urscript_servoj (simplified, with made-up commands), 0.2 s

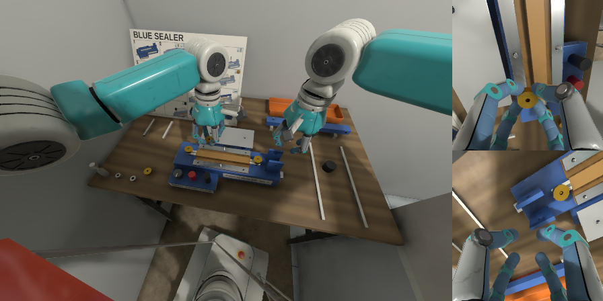R joints 50 14 -65 73 50 -85 39, 432 -51 144, 1 -2 -100, 90 43 0, 34, tips 0 -24 123, 24 0 123, 0 23 123, -23 0 123. L joints 24 10 -28 79 25 -102 80, 397 170 103, -15 0 -99, -67 -74 10, 18, tips 0 15 123, 15 0 123, 0 -17 123, -16 0 123. Torso joints 653. Base. Head 20 55. Camera 144 25 456, 54 20 -82, 34 -94 0
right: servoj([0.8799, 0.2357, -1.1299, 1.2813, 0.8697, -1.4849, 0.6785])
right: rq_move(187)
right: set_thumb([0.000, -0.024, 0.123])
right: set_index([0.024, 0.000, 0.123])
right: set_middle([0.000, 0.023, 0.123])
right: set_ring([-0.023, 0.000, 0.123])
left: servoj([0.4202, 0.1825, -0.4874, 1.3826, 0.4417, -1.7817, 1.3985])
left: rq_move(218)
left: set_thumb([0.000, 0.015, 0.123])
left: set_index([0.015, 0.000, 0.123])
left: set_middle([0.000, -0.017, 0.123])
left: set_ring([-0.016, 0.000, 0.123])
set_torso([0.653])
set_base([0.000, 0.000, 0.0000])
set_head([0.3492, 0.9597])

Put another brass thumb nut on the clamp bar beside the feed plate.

right: servoj([0.8802, 0.2350, -1.1301, 1.2815, 0.8695, -1.4855, 0.6793])
right: set_thumb([0.000, -0.023, 0.123])
right: set_index([0.023, 0.000, 0.123])
right: set_ring([-0.024, 0.000, 0.123])
left: servoj([0.4813, 0.0902, -0.4702, 1.2404, 0.3997, -1.7376, 1.5051])
left: rq_move(247)
left: set_thumb([0.000, 0.006, 0.118])
left: set_index([0.002, 0.000, 0.116])
left: set_middle([0.000, -0.004, 0.116])
left: set_ring([-0.003, 0.000, 0.116])
